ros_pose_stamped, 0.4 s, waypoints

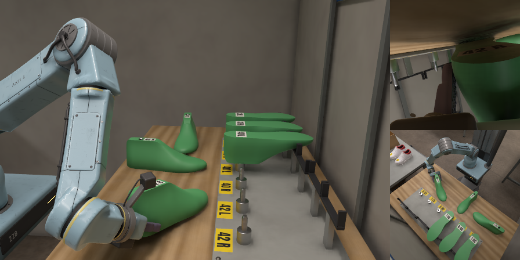R 538 -99 38, 45 73 -51, -85 53 0, 66. Base. Camera 689 -705 433, -10 95 -29, 99 10 0
pose: {position: {x: 0.5380, y: -0.0991, z: 0.0376}, orientation: {x: -0.425, y: 0.760, z: 0.239, w: 0.431}}
gripper: {position: 0.0664}
base: {forward: 0.0000, left: 0.0000, turn_left: 0.000}

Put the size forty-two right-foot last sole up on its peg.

pose: {position: {x: 0.5540, y: -0.0696, z: 0.1452}, orientation: {x: -0.468, y: 0.832, z: 0.146, w: 0.260}}
gripper: {position: 0.0569}
base: {forward: 0.0000, left: 0.0001, turn_left: 0.000}
